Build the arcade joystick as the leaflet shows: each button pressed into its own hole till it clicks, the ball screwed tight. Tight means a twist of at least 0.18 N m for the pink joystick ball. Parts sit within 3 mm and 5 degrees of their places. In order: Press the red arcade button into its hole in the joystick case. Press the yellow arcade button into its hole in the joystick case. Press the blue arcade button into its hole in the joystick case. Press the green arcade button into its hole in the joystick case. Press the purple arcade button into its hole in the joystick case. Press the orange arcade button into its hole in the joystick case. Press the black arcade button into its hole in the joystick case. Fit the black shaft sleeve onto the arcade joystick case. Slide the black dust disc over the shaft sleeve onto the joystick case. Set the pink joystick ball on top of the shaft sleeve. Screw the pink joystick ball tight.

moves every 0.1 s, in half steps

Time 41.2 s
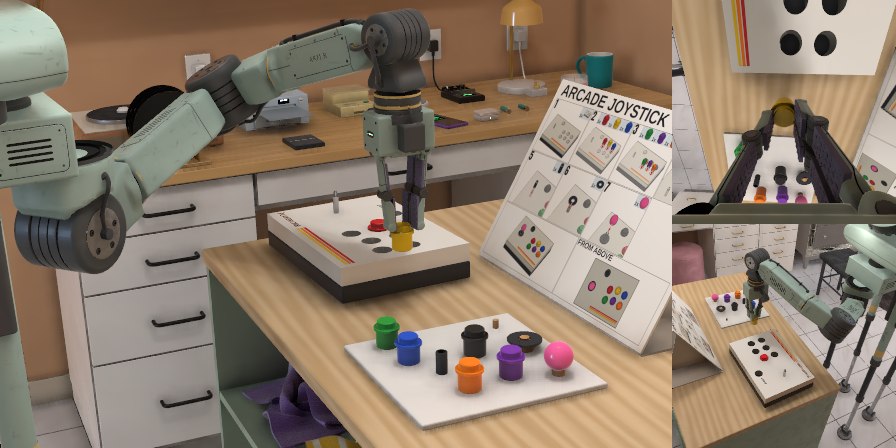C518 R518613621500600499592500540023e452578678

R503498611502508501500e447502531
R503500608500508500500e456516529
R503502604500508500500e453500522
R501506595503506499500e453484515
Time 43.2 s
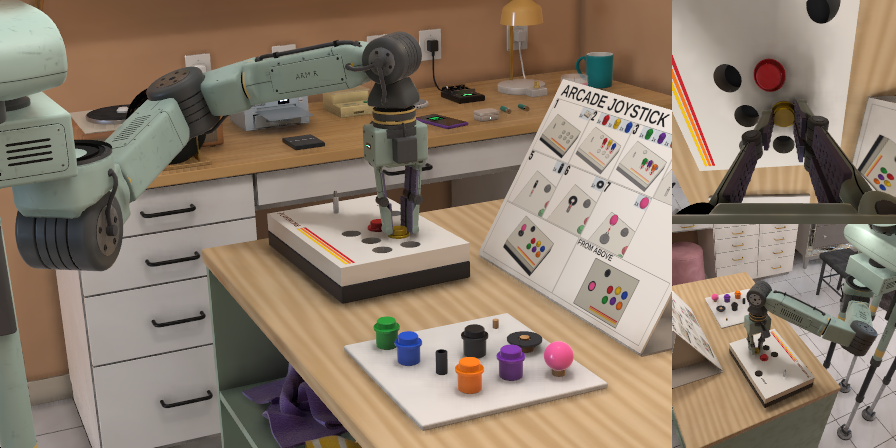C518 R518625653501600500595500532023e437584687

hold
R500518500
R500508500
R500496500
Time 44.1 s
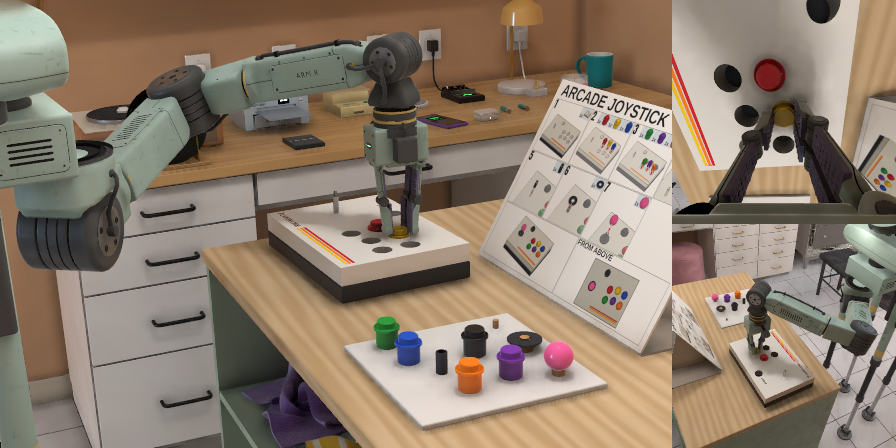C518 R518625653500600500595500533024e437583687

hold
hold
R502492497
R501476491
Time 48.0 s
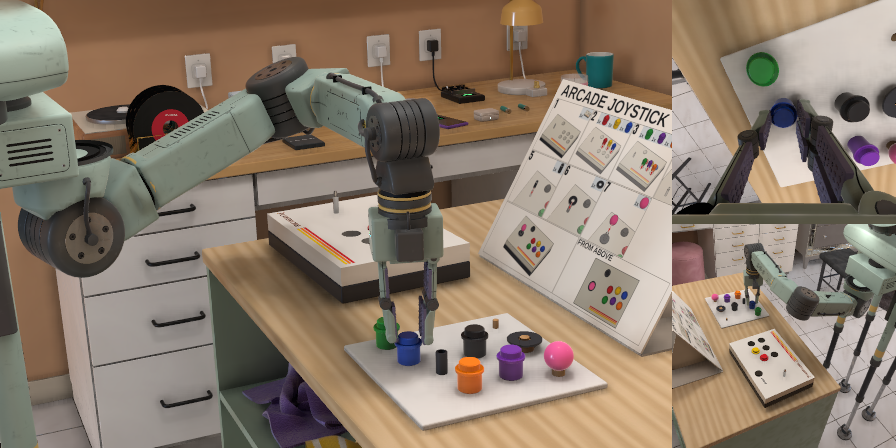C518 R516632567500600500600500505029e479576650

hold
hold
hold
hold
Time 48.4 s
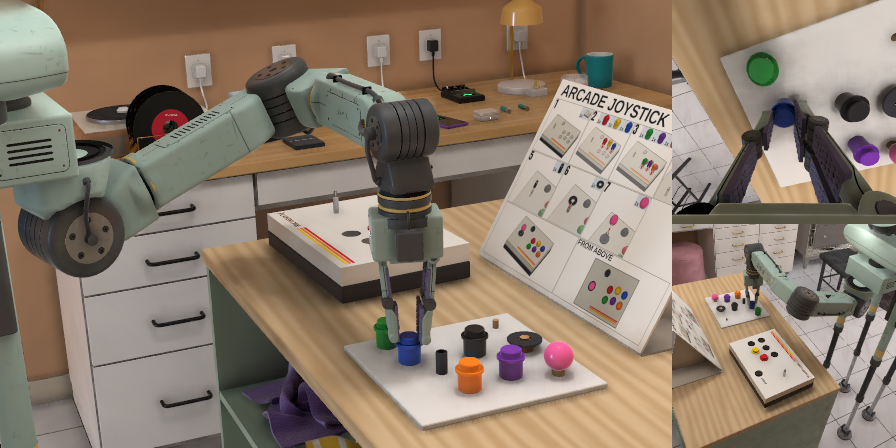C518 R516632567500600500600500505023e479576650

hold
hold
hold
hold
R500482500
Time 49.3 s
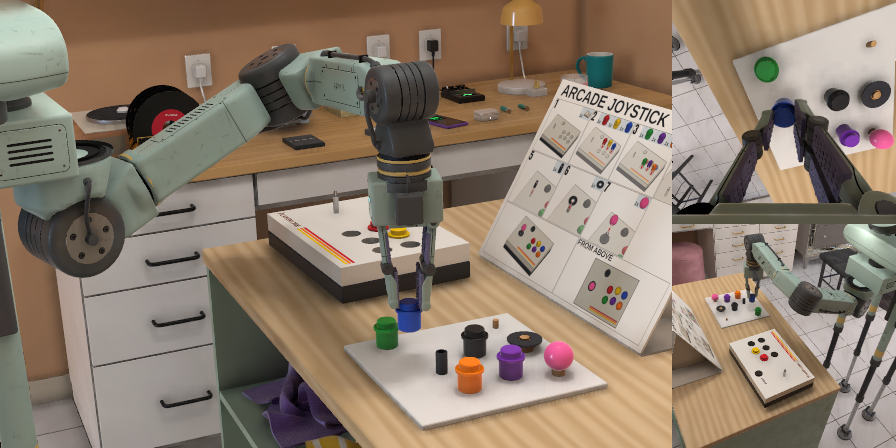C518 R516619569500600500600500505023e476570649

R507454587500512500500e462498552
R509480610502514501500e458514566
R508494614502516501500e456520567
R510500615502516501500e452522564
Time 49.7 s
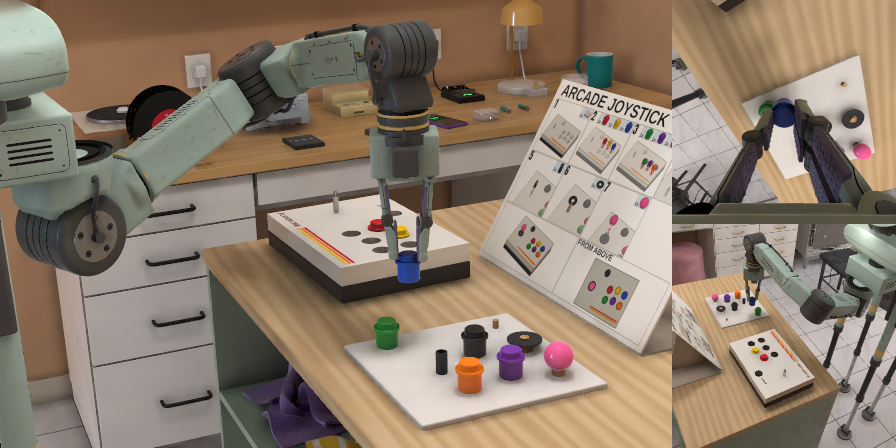C518 R518612590500600500600500495023e467572662

R511502613502514501500e454524558
R512502616500514500500e451524554
R510500615500516500500e452524550
R508500614502516501500e457524542
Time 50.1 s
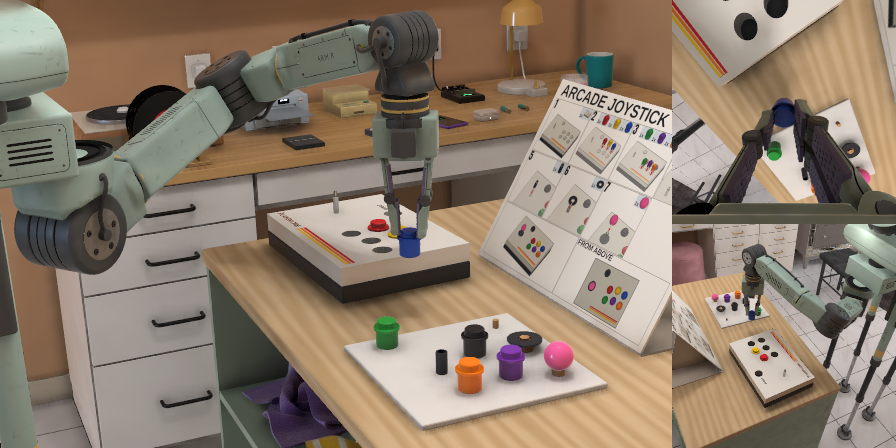C518 R520612614500600499599500483023e457577674

R509500612502516501500e450504535
R509502612503514499500e446490530
R509504602501512498500e456496524
R507518571501510498500
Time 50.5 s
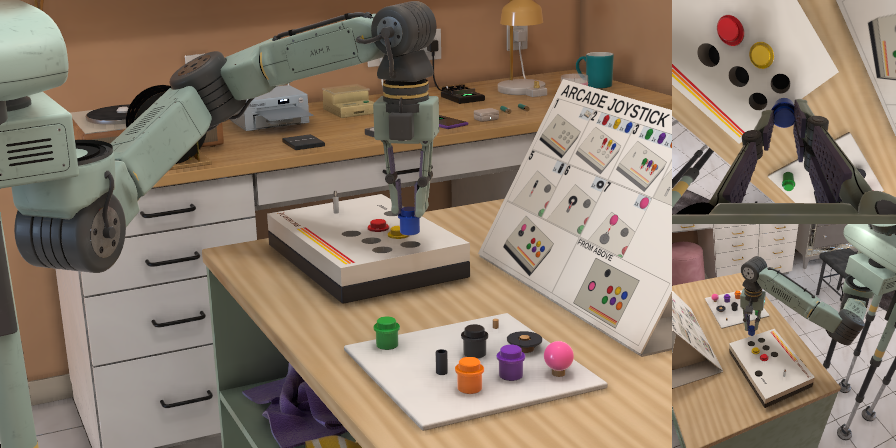C518 R522613638500600499596500473023e447578681

R504530535
R502522511
hold
R500502500
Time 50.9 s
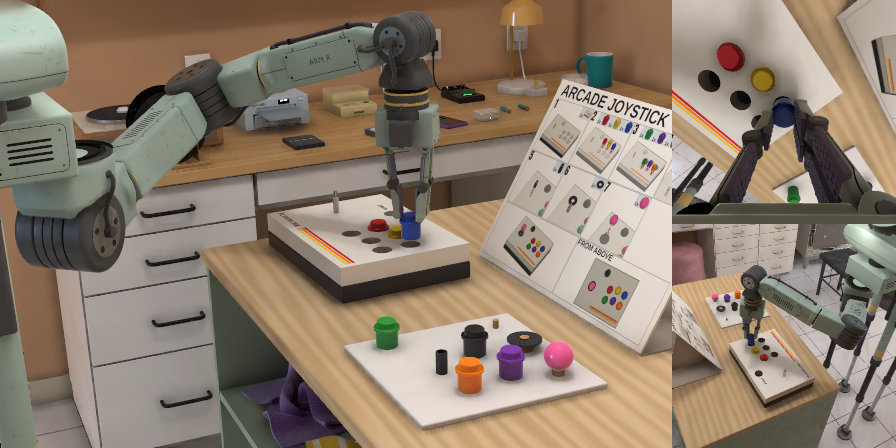C518 R522617642500600500596499471023e445581683

hold
hold
hold
R499502497
R498504496
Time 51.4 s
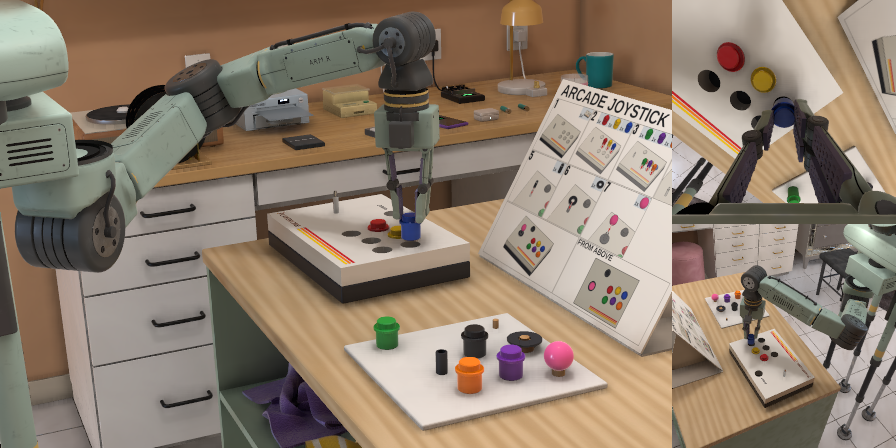C518 R522617642501600500596499471023e445581683

R498506496
R498508499
R500514500
R500520500
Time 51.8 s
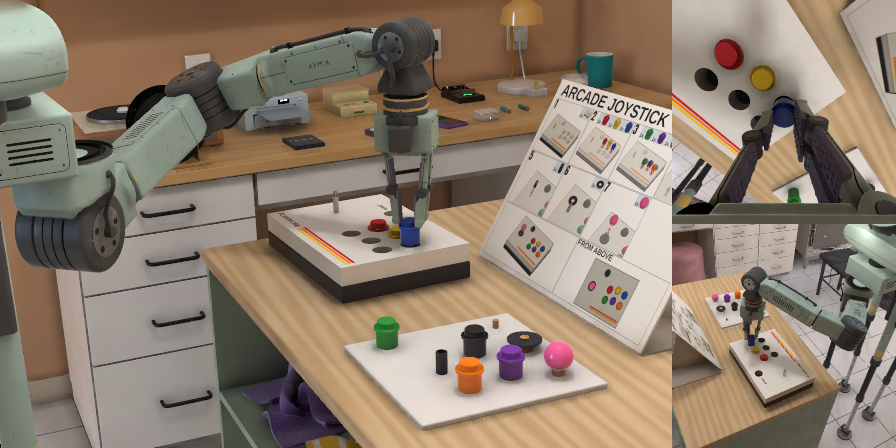C518 R522619642501600500596499471023e445582683

R500526500
R500532500e498510503
R500528500
R500522500
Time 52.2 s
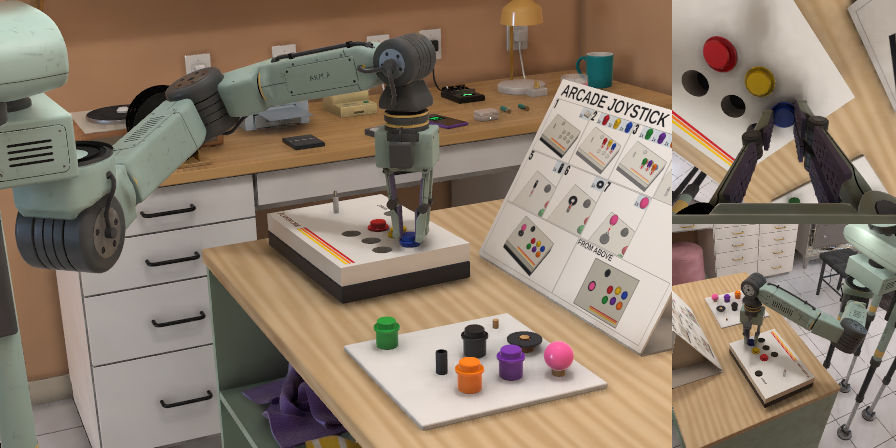C518 R522625642500600500596500471023e445584684

R500518500
R501518498
R501520498
R501518498
R501506498
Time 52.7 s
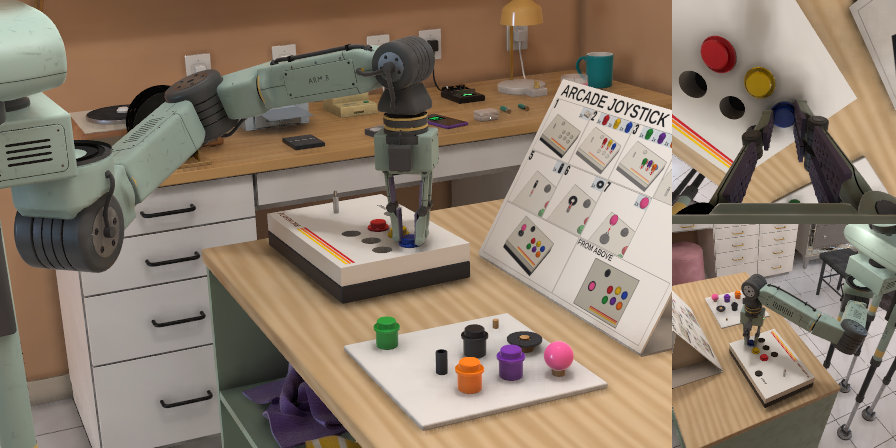C518 R522625642501600500596499471023e445585684

R501496498
R501494498
hold
hold
R501492498500500500510
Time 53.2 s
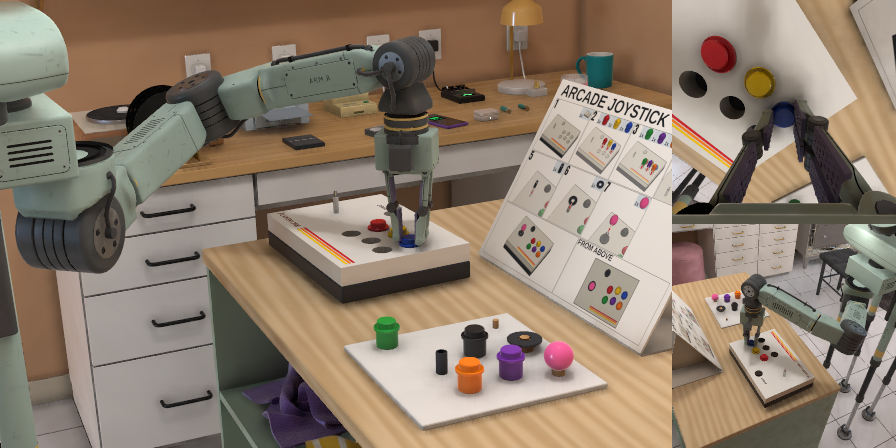C518 R522625642500600500596500471023e445585684

R501492498500500500509
hold
R500498500
hold
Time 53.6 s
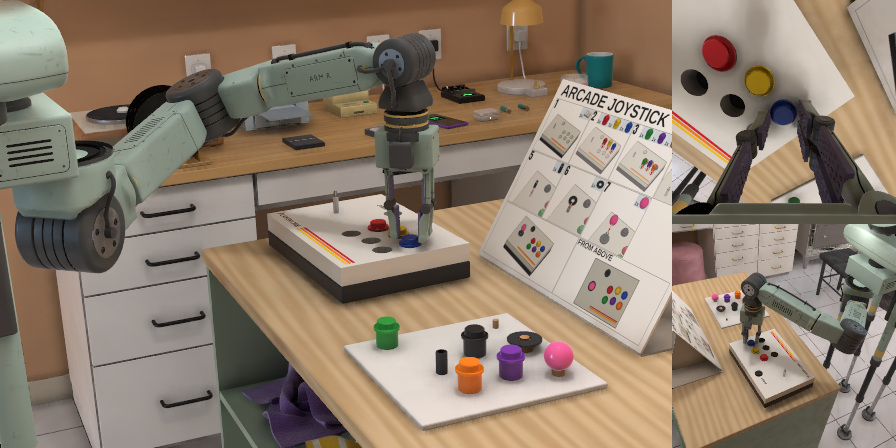C518 R522624642500600500596500471032e445585684

hold
R498492496
R498476492500502500500
R494470468500508500503e510476488
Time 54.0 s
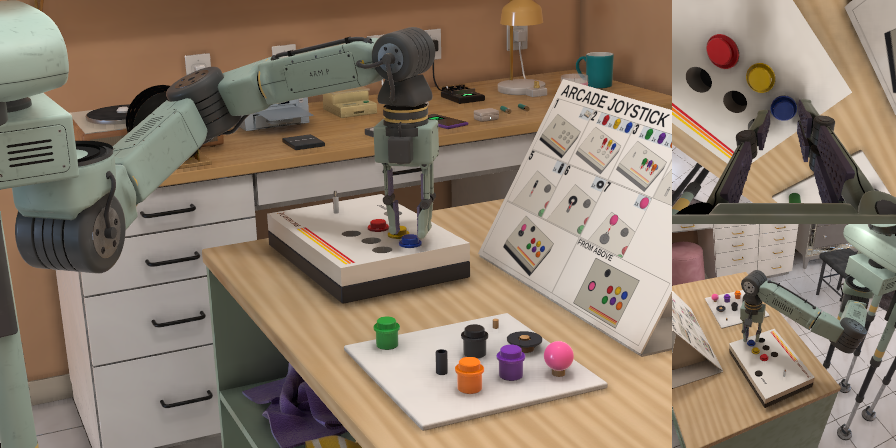C518 R522621640500600500595500470032e445584684

R486478432500514500500e521478482
R481490403500518500504e530484479
R480498393499520502500e540490473
R479500387499520502500e546490468
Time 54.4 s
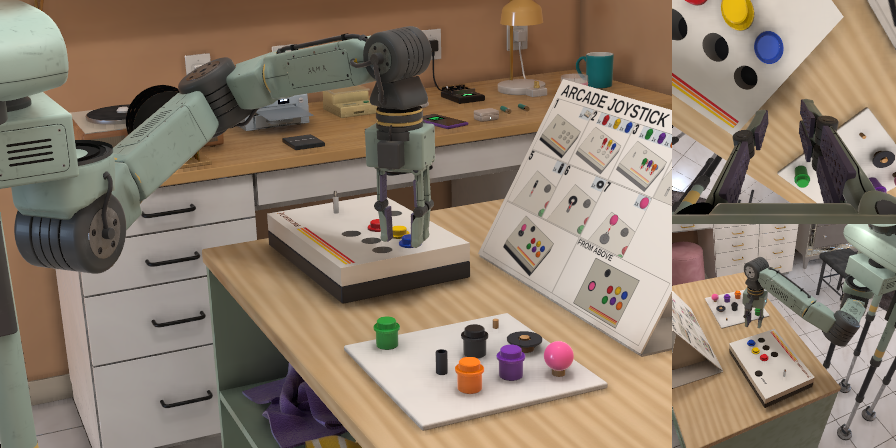C518 R518619621500600500591500458036e451580679

R478500389500520500500e549490464
R476500388500520500504e550488458
R478500389500520500500e552488455
R480506390497518501500e553490450
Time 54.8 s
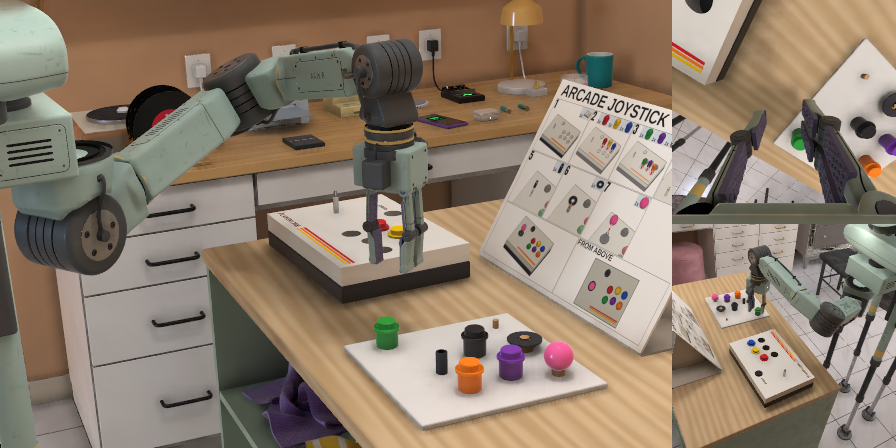C518 R513619597500600501584500445041e462577671

R480518397497516501500e550496451
R482526413e544502457
R487528438500506500500e532504468
R494520468
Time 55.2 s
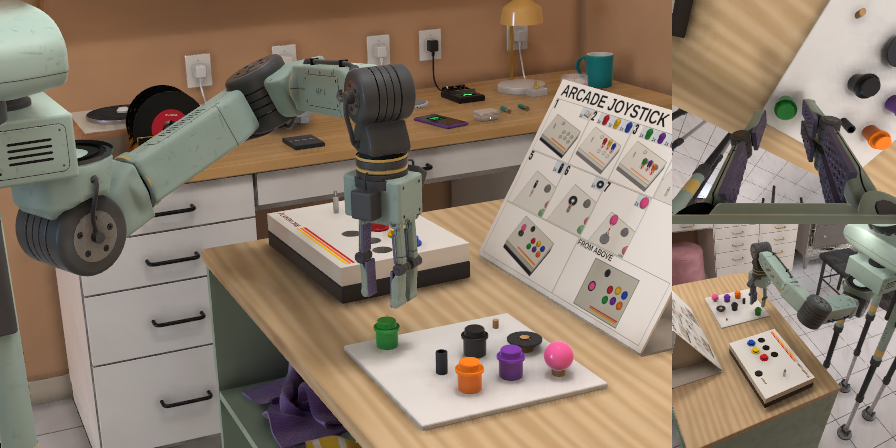C518 R510624582500600501580500440041e471577661

R498510489
hold
hold
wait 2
R500514500500500500497
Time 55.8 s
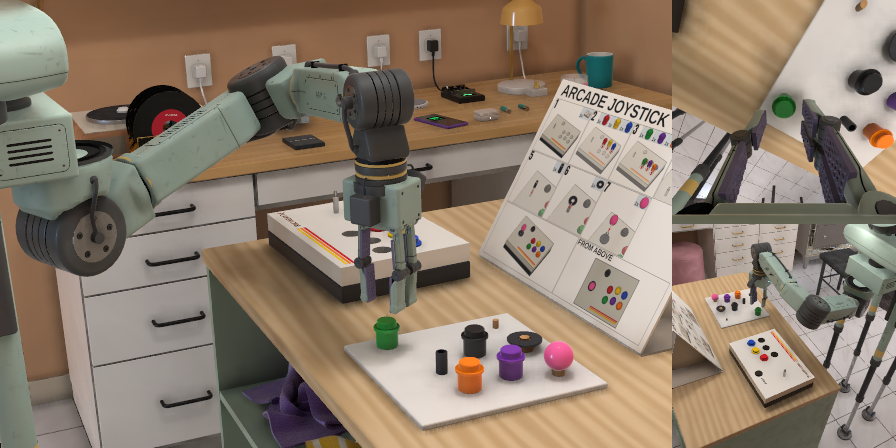C518 R510625580500600500580500439041e472577661

R500526500500500500494
R502534501
R502532501
R500520500
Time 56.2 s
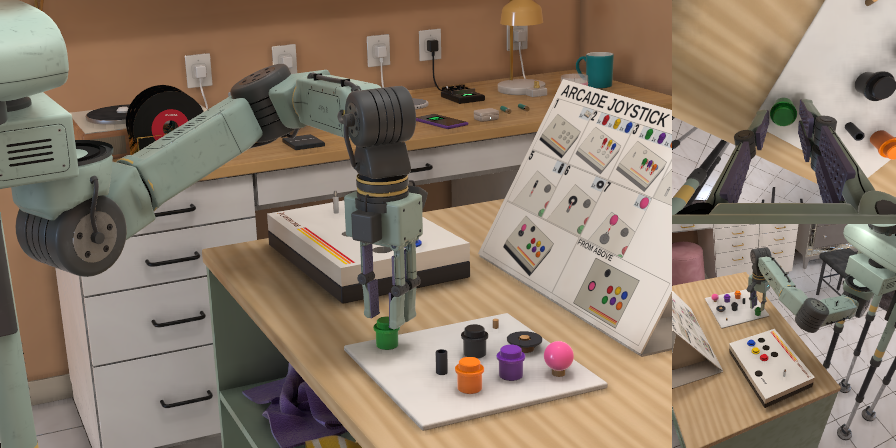C518 R510631580500600500580500440035e472581661

hold
hold
R500500500500500500466
hold
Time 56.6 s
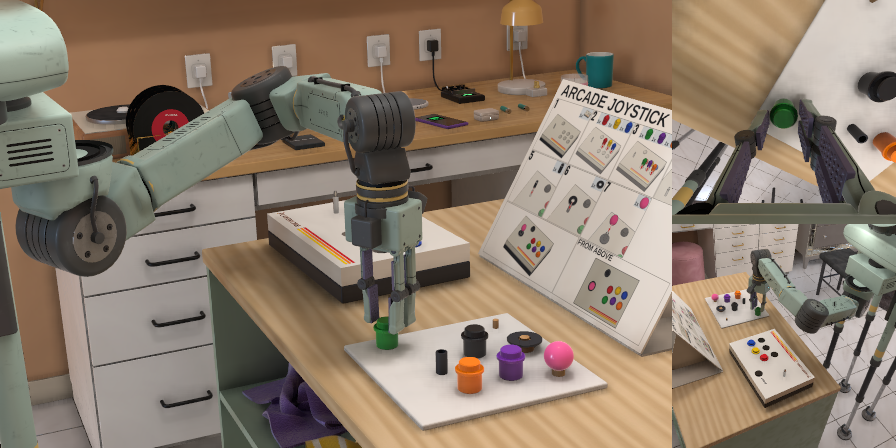C518 R510632580500600500580500439032e473581662

hold
hold
hold
hold
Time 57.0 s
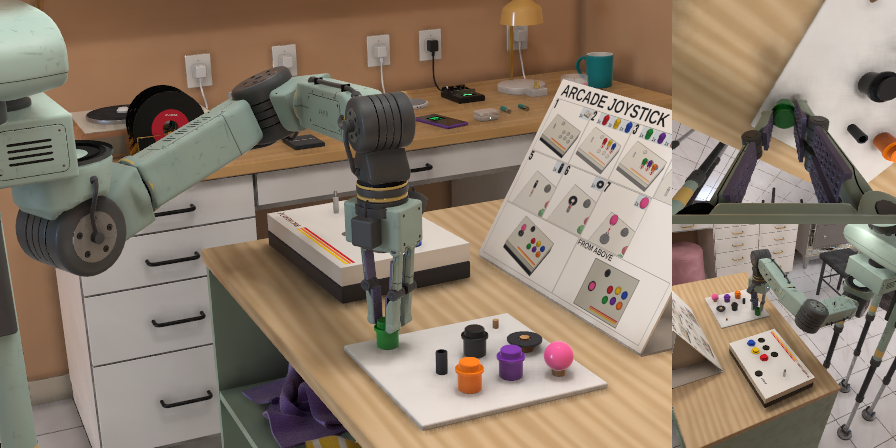C518 R510632580500600500580500439023e473581662

hold
hold
hold
hold
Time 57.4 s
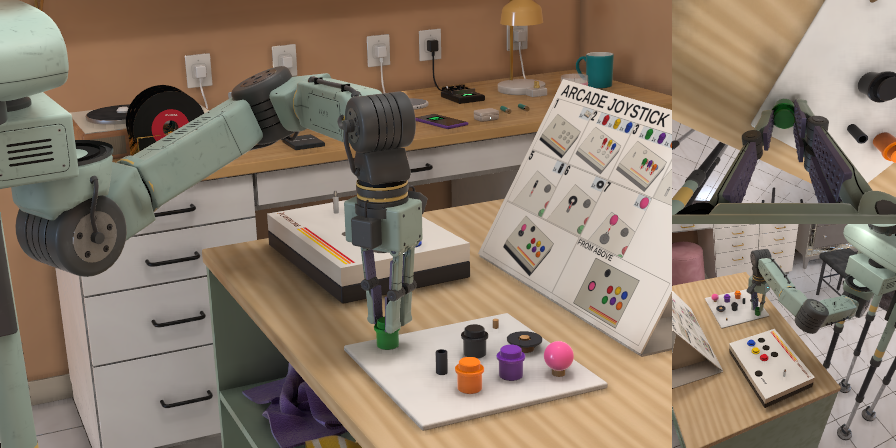C518 R510632580500600500580500439023e473581662

R500482500e496488500
R500462500e492476497
R500436504e490470496
R500420512e487468499
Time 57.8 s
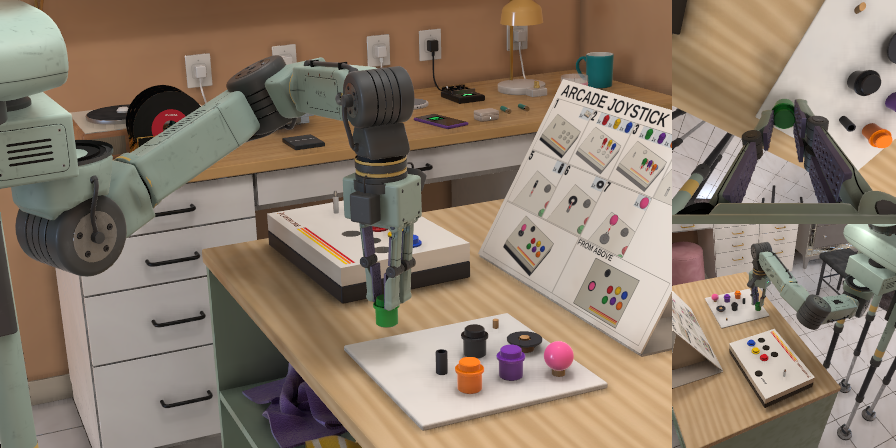C518 R510623581500600500580500439023e471577661

R496426540500504500500e472478518
R490444572500510500500e455492540
R488472597499512502500e445512560
R489492604499514502500e443526564
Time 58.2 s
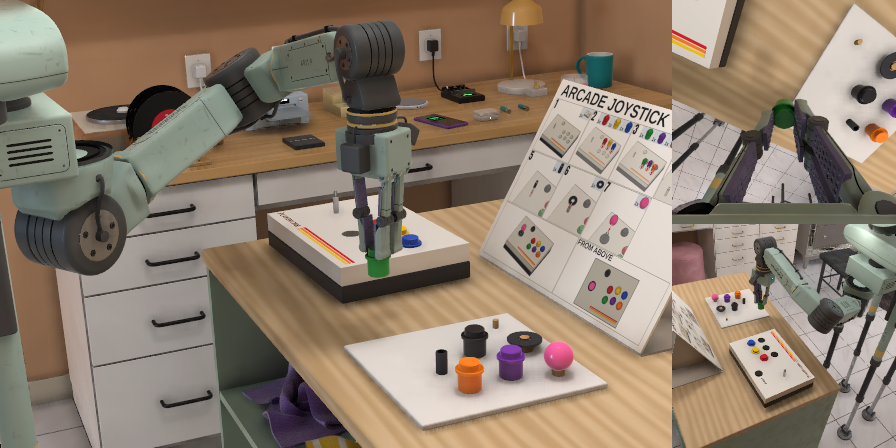C518 R508613596500600499575499434023e463575668

R488500606502514501500e438524560
R487502607502514501500e424502553
R488502606502514501500e421496547
R488500608502514501500e417494542
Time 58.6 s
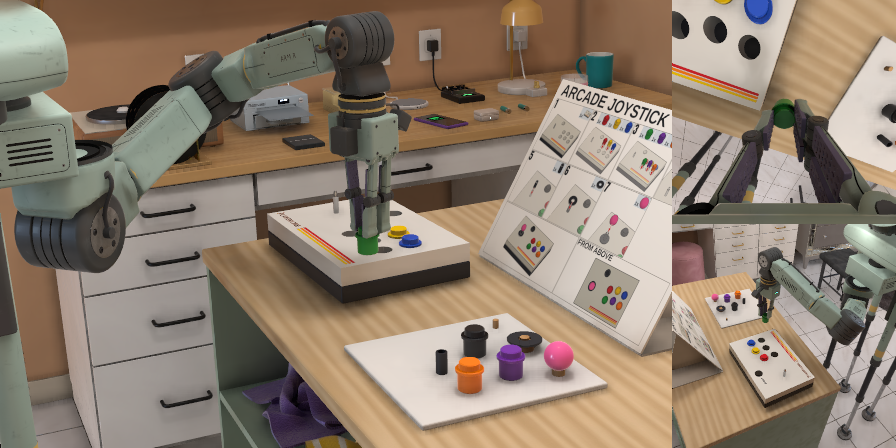C518 R506613616500600499569499428023e448578680

R488500606502514501500e421496535
R488500606500512500500e428506532
R488500606501512498500e429504526
R489502604503514499500e431498520
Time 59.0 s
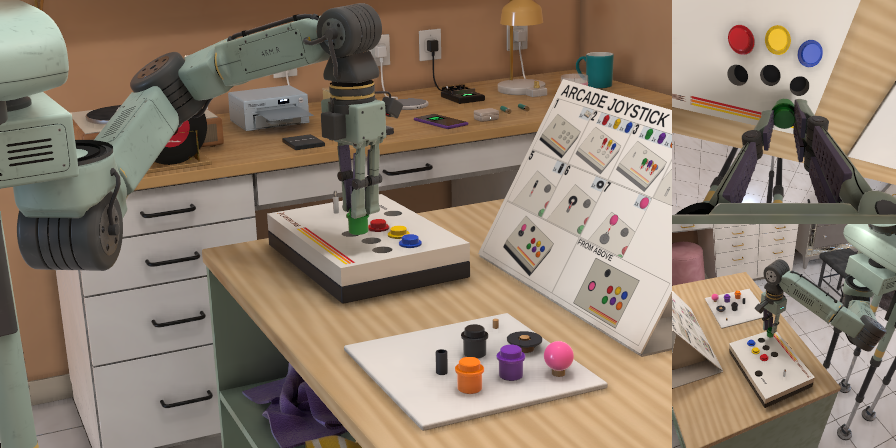C518 R503613641500600499561499421023e431579687

R488504601502514501500e443504516
R490506591502512501500e449498510
R494518562500508500500e457490504
R497528531e473492502
